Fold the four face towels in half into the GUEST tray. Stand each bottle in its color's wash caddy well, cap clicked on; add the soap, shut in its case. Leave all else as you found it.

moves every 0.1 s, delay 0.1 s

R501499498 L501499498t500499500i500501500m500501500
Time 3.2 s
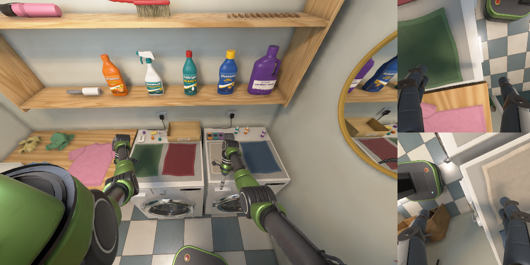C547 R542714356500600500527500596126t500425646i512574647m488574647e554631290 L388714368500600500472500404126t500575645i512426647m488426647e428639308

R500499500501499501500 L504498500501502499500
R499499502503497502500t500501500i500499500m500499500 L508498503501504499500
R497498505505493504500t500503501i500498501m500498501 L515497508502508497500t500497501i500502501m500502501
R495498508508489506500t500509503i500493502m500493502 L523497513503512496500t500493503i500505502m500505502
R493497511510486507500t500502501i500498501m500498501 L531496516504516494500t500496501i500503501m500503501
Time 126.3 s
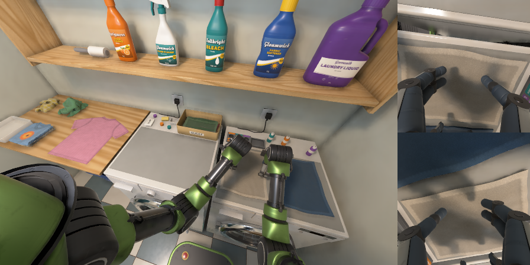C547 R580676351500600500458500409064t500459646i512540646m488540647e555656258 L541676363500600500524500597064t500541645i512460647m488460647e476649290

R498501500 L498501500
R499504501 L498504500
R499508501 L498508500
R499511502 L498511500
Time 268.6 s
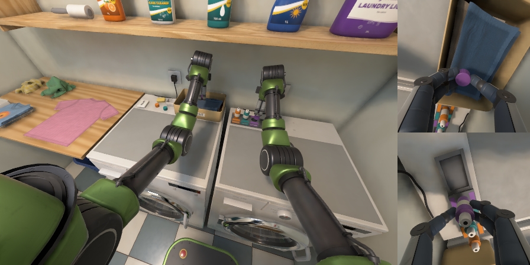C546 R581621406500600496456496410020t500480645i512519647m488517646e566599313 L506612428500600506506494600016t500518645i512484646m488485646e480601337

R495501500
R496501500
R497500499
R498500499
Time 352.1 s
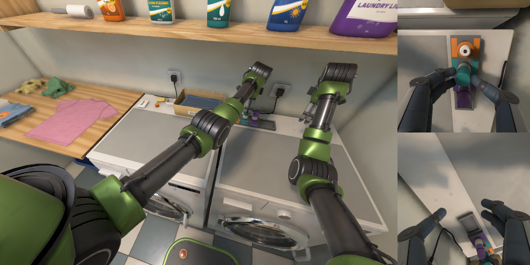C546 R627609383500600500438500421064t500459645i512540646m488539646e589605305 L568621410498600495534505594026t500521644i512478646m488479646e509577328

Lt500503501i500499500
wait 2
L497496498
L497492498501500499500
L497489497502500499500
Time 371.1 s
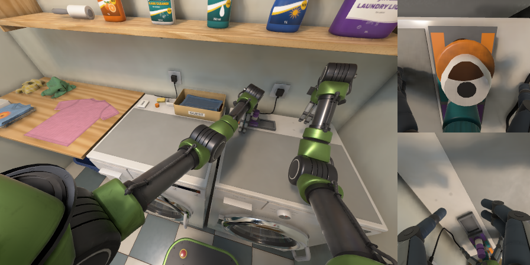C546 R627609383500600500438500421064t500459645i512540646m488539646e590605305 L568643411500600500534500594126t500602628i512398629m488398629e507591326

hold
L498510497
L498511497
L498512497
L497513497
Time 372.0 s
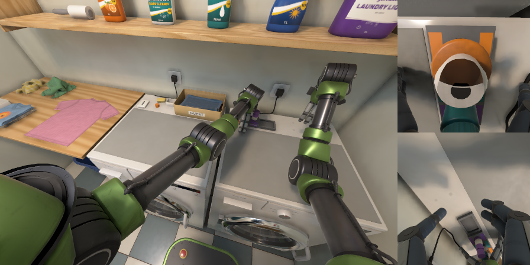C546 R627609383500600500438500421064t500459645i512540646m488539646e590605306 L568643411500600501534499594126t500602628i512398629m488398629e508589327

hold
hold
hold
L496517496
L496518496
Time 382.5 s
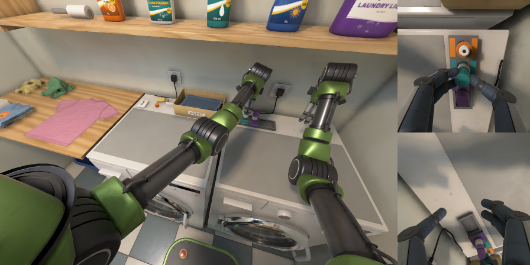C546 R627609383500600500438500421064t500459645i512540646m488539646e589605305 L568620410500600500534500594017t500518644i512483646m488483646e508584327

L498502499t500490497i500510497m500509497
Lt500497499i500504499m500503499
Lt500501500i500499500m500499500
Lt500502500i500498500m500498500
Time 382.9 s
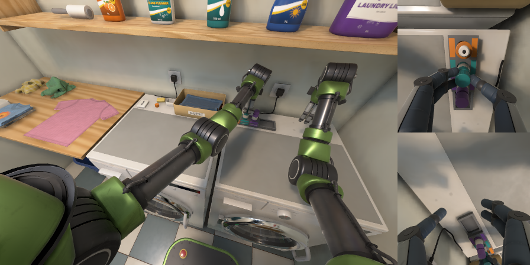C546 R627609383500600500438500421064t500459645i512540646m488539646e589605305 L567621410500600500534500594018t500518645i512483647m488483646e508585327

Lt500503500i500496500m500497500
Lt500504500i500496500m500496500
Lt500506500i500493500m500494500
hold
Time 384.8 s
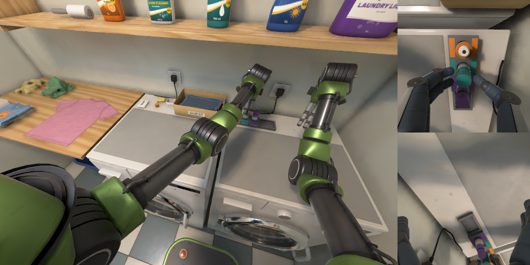C546 R627609383500600500438500421126t500397627i512602629m488601629e589605305 L567621410500600500534500594035t500526646i512474647m488475646e508585327

L498493498
L498492499
L497490499
L497488499
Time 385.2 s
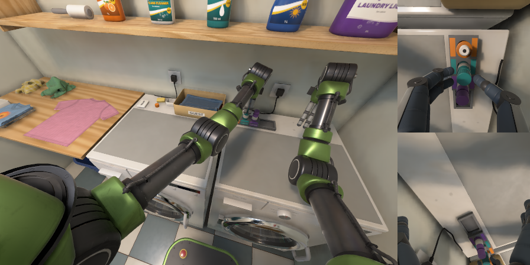C546 R627609383500600500438500421126t500397627i512602629m488602629e589605305 L568619410500600500534500594035t500526646i512474647m488475646e508584327

L497487498500499500500
L497487498
L496487498
L495487499500499499500
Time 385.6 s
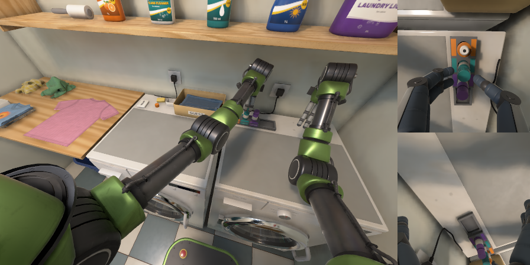C546 R627609383500600500438500421126t500397627i512602629m488602629e589605305 L567616410500600500534500594035t500526646i512474647m488475646e509582328

L493488499500498499500
L490489499500496500500
L482491500500495500500
L475492502500494500500
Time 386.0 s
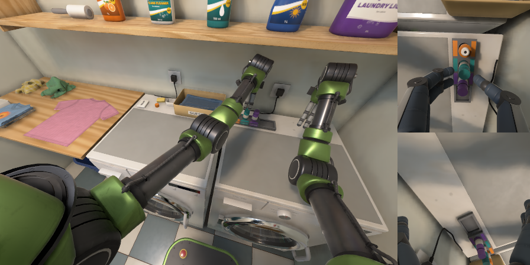C546 R627609383500600500438500421126t500397627i512602629m488602629e589605305 L566612410500600500532500595035t500526646i512474647m488475646e508582328

R497499499500499500500 L467493504500494500500
R495499500500498500500 L463494505500494500500
R492500501500497500500 L461496506500493500500
R489501502500496500500 L462498507499493500500
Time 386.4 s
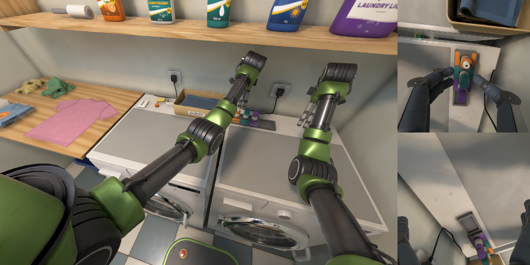C546 R627609383500600500439500421126t500397627i512602629m488602629e589605305 L556609411500600501525499597035t500526646i512474647m488475646e504587329

R485501504500496500500 L462499508499493500500
R481502505500496500500 L462499508500493500500
R477502506500496500500 L461499508500493500500
R474503506500496500500 L460499508500493500500
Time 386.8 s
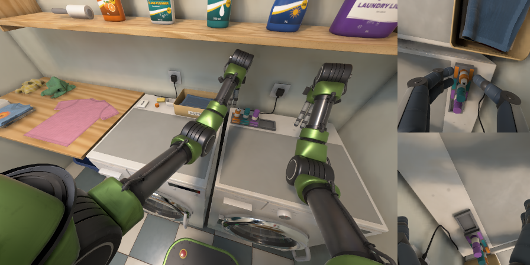C546 R623610384500600500443500418126t500397627i512602629m488602629e587605305 L543609414500600500516500599035t500526646i512474647m488475646e499592331

R472503507500496500500 L458499509500493500500
R471504507500496500500 L457500509500493501500
R470505508500496500500 L455500510500493501500
R469505508500496500500 L455499510500493500500
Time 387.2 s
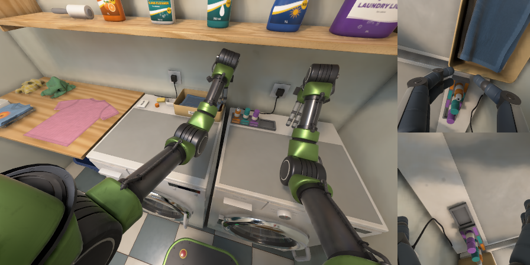C546 R612611387500600500447500415126t500397627i512602629m488602629e581607306 L528609418500600500507500600035t500526646i512474647m488475646e491597334

R469505509500496500500 L454499511500493500500
R470505509500496500500 L454500511500493500500
R471505509500496500500 L453500511499493500500
R473505508500496500500 L456500510499493500500
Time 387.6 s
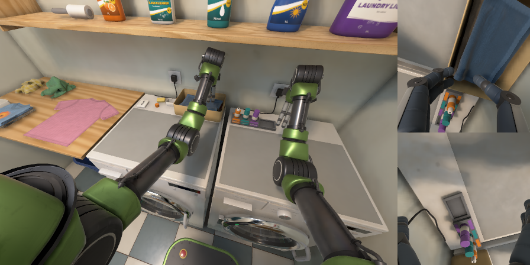C546 R603613390500600499451500413126t500397627i512602629m488602629e577608307 L514609422500600500500500600035t500526646i512474647m488475646e485599336

R481504505 L469499506
L484499503
hold
hold
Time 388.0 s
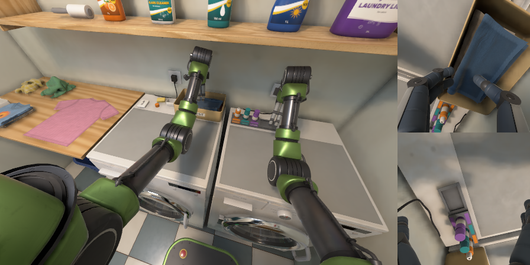C546 R596615392501600499454500411126t500397627i512602629m488602629e574608307 L503609424501600499493501600035t500526646i512474647m488475646e480600338

hold
hold
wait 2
L501499499
hold
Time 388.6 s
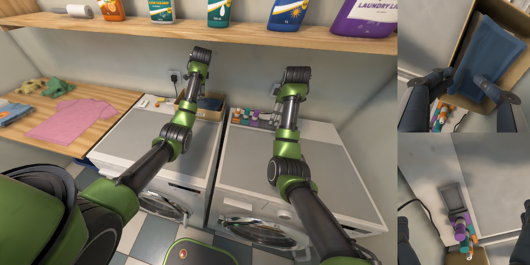C546 R596615392500600499454500411126t500397627i512602629m488602629e574608307 L502609425500600499493501600035t500526646i512474647m488475646e479599338

L501499499
hold
hold
R492501501500499500500 L484499503501497500500
R485503504500498500500 L468499507501495500500
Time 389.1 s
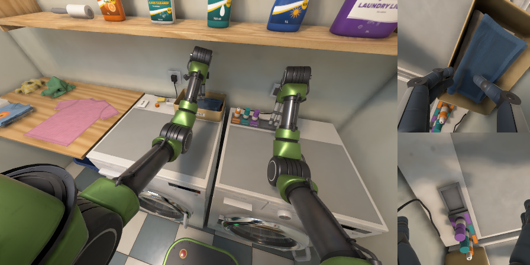C546 R596615392500600499454500411126t500397627i512602629m488602629e574608307 L503609425500600499493501600035t500526646i512474647m488475646e480599338

R480506507500497500500 L455500510500493500500
R480506508501497500500 L453501511500493500500
R481507509 L453501511500493500500
R483508510500498500500 L454500511500493500500
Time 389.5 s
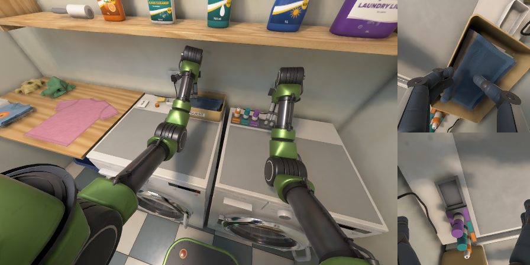C546 R591617395500600499457500410126t500397627i512602629m488602629e571609308 L490609428500600500487501599035t500526646i512474647m488475646e474600340

R484510511 L455499510500493500500
R485510512500498500500 L456499510500493500500
R486511512 L456500510500493501500
R488511512 L457500510500493501500
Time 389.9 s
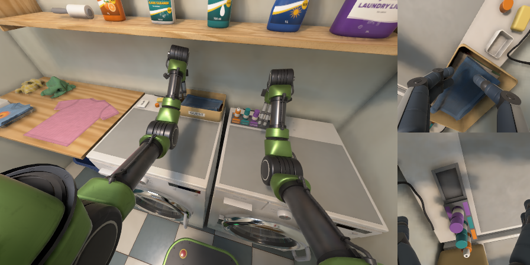C546 R585621399500600499459499409126t500397627i512602629m488602629e567607309 L473610432501600499477501597035t500526646i512474647m488475646e464598342

R489511511501499500500 L458500510500493500500
R491511509501498500500 L460501510500493500500
R494511506 L459502511500494500500
R496511504 L458504512500495500500
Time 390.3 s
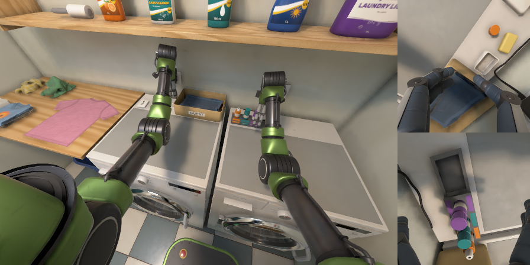C546 R581624403500600499460500408126t500397627i512602629m488602629e566607310 L460610436501600499470501595035t500526646i512474647m488475646e459596344

R498511503 L458506514501495500500
R499511502 L458509515501495500500
R499511502 L462511515501495501500
R499512501 L466512513500495501500
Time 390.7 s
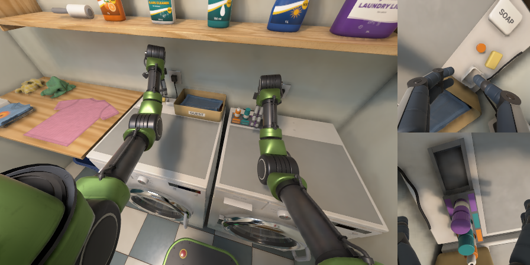C546 R580629405500600500461500408126t500397627i512602629m488602629e565607309 L444613442501600499464501593035t500526646i512474647m488475646e450590346

R499512501 L474513510500495501500
R500511501 L480513508500496500500
R500511500 L487514505501497500500
R500512500 L491514504
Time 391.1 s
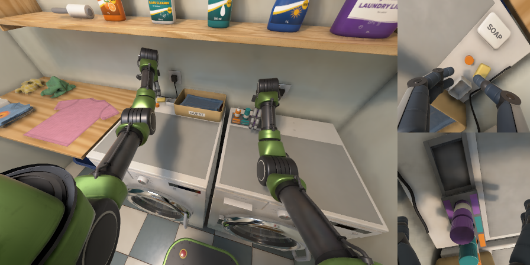C546 R580633406500600500461500408126t500397627i512602629m488602629e565608309 L435617446500600499459501591035t500526646i512474647m488475646e447586347

R500512500 L494515502
R500510500 L495514501
R500508499 L496513500
R500507499 L497512500
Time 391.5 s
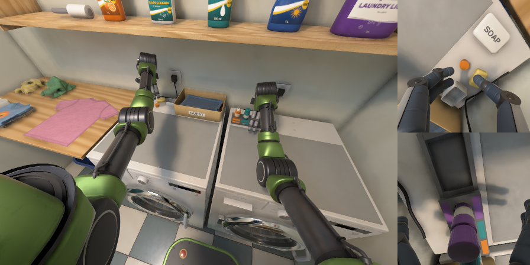C546 R580637406500600500461500408126t500397627i512602629m488602629e565609308 L432623447500600499458501591035t500526646i512474647m488475646e445586347

R500507499 L498511499
R501506499 L499509499
R501504499 L500508498
R501503499 L501505498
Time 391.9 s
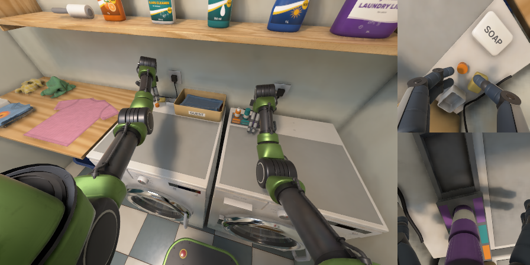C546 R579640406500600500461500408126t500397627i512602629m488602629e565610308 L431627448500600499458501591035t500526646i512474647m488475646e445587347

L501503498
hold
hold
R500499498
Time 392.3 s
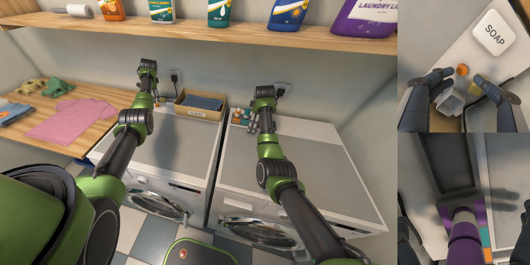C546 R579641406500600500461500408126t500397627i512602629m488602629e565610308 L431629448500600499458501591035t500526646i512474647m488475646e445587347

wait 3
R501500498 L501497497
R502500498 L502497496
hold
hold
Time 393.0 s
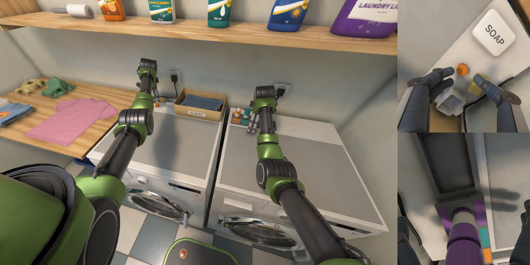C546 R580641406500600500461500408126t500397627i512602629m488602629e565611307 L432629448500600499458501591035t500526646i512474647m488475646e445588346

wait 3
R501499498
R502500498
hold
R502501498
R502502499
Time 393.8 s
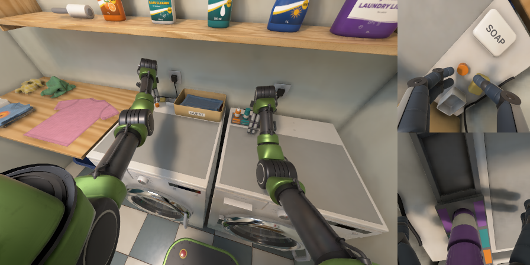C546 R580641406500600500461500408126t500397627i512602629m488602629e565611307 L432629448500600499458501591035t500526646i512474647m488475646e445588346

R502502499
R502502499
R501502498
R501503498499500500500
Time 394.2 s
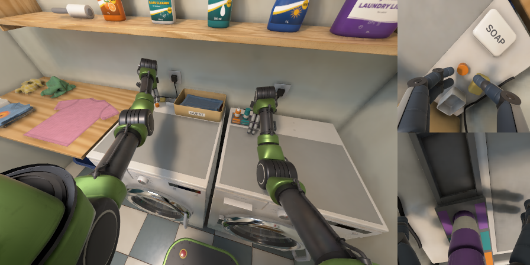C546 R580642406500600500461500408126t500397627i512602629m488602629e565611307 L432629448500600499458501591035t500526646i512474647m488475646e445588346

R500503498
R500504499
R500506499
R501507498
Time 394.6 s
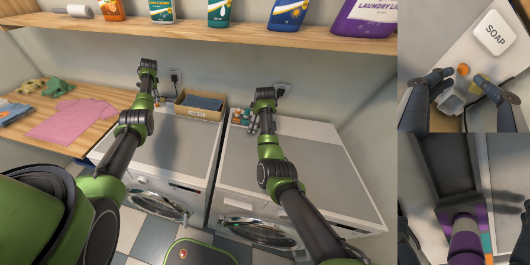C546 R580642406500600499461499408126t500397627i512602629m488602629e565611307 L432629448500600499458501591035t500526646i512474647m488475646e445588347

R501509498499500501500
R501511498
R501513498498500500500
R501515498498500500500
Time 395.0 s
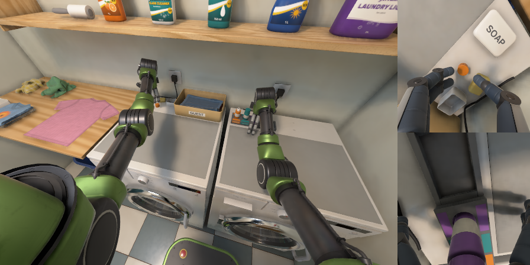C546 R581643407500600500461500408126t500397627i512602629m488602629e566611308 L432629448500600500458501591035t500526646i512474647m488475646e445588347

R500517498
R500518498
R500519497
hold
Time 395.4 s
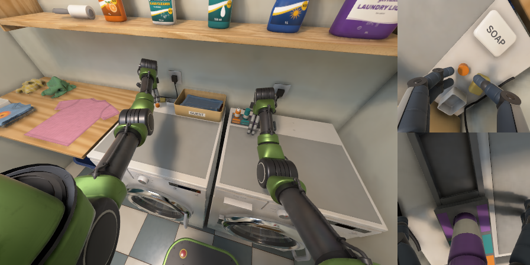C546 R581643408500600500461500408126t500397627i512602629m488602629e566610309 L432629448500600500458501591035t500526646i512474647m488475646e445588348

hold
R501517497
R501514497
R501511497
R500509496
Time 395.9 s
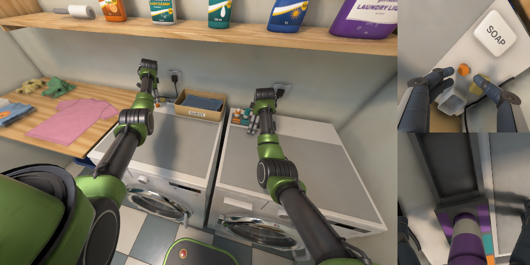C546 R581643408500600500461500408126t500397627i512602629m488602629e566610309 L432629449500600500458501591035t500526646i512474647m488475646e445587348

R500506497499500500500
R500504497
R501501497
R500498497
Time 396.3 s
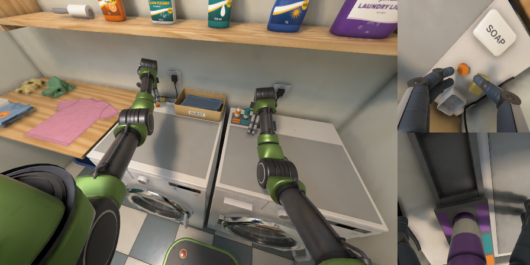C546 R581643407500600499461500408126t500397627i512602629m488602629e566611308 L432629448500600499458501591035t500526646i512474647m488475646e445588347

R500496497500500500500
R500494498t500501501m500499500
R501492498t500503503i500498502m500497502
R501490498t500504503i500496502m500496502
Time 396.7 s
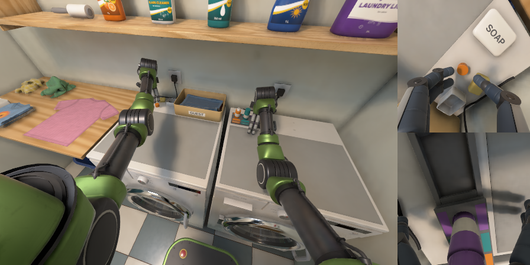C546 R580642406500600499461499408126t500398627i512602629m488600630e565611307 L432629448500600499458501591035t500526646i512474647m488475646e445588346

R501490498t500505503i500495503m500496502
R500489499t500508505i500491505m500494503
R500489499t500504502i500495503m500494503
R500488499t500505503i500495503m500495503
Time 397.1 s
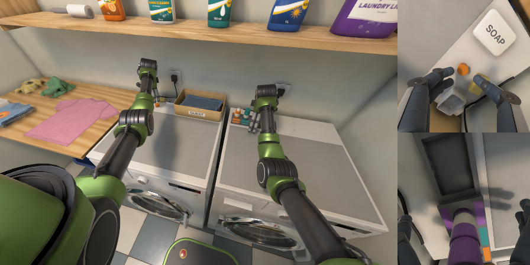C546 R580638406500600499461500408126t500404632i512595633m488593634e566609308 L432629448500600499458501591035t500526646i512474647m488475646e445588346

R501489498t500505504i500495503m500494504
R501489498t500506505i500491506
R501491498i500491507m500497503
R501491499t500508506i500492506m500493505
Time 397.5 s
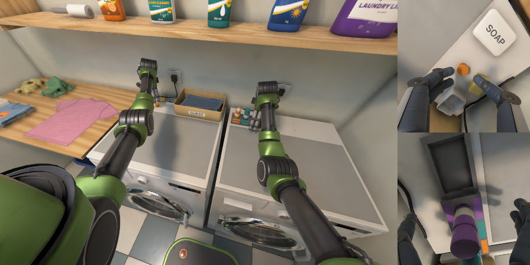C546 R580635406501600499461500408126t500409636i512590636m488588637e566608309 L432629448500600499458501591035t500526646i512474647m488475646e445588346

R500492499m500491506
R500492499t500510506i500493504m500492505
R500492499i500493503m500491505
R501492499t500507504i500490504m500493504
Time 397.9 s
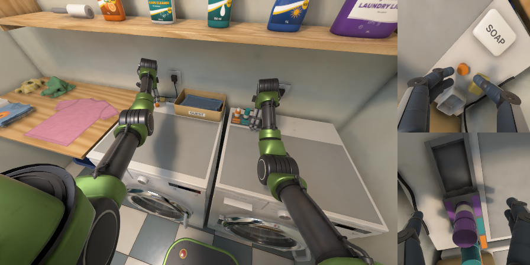C546 R580633406500600499461499408126t500417641i512582642m488580643e566607309 L432629448500600499458501591035t500526646i512474647m488475646e445588346

R501492498t500506503i500495503m500491503
R501492498t500509502i500494502
R501492498t500506501i500493501m500494501
R501492499t500508500i500490500m500495500
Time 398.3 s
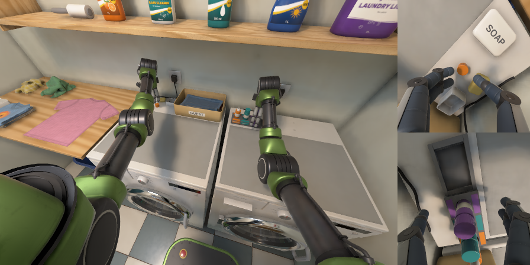C546 R580630406500600499461500408126t500426646i512574646m488571647e566606310 L432629448500600499458501591035t500526646i512474647m488475646e445588346

R501493499t500504500i500494500m500495500 L501500498
R500493499t500507500i500493500m500492500
R500493498t500509500i500495500m500495500 L501502498
R500493498t500511500i500491500m500493500 L500503498
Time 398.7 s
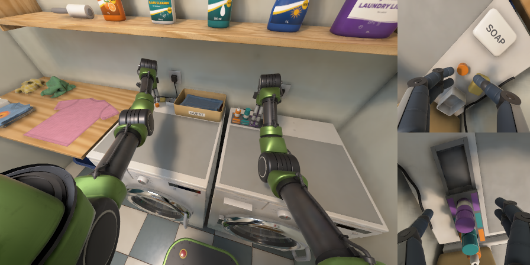C546 R581628406500600499461499408113t500434646i512564647m488564647e566605310 L432629448500600499458501591035t500526646i512474647m488475646e445588346

R501493499t500505500i500499500m500499500 L500504497
R501494499t500502500i500496500m500495500 L500505497
R501494499t500501500i500497500m500498500 L501506497
R501494498t500508500i500488500m500489500 L501507498i500501500
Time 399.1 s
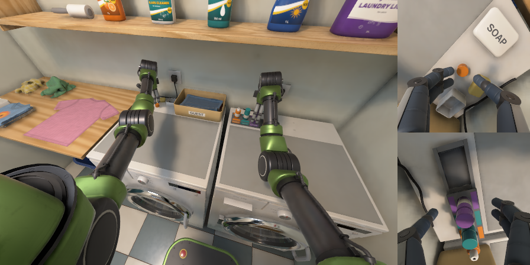C546 R580626406500600499461500408100t500442646i512559647m488559647e566604311 L431631448500600499458501591035t500526646i512474647m488475646e445589346

R501494498t500510500i500488500m500489500 L501506498
R501494499t500510500i500488500m500489500 L501506498
R501495499t500510500i500490500m500489500 L501506497
R501495499t500510500i500492500m500489500 L501506497
